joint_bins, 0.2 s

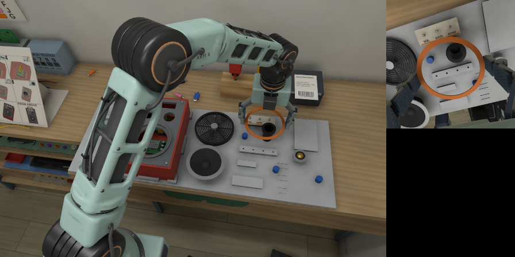R joints 25 41 -15 86 13 53 -42, 492 -325 122, 1 -1 -100, -4 -100 1, 121. Torso joints 397. Base. Camera -47 -259 862, 55 17 -82, 17 -98 -9

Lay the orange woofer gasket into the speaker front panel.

113 111 128 159 126 114 139 217 128 128 128 128
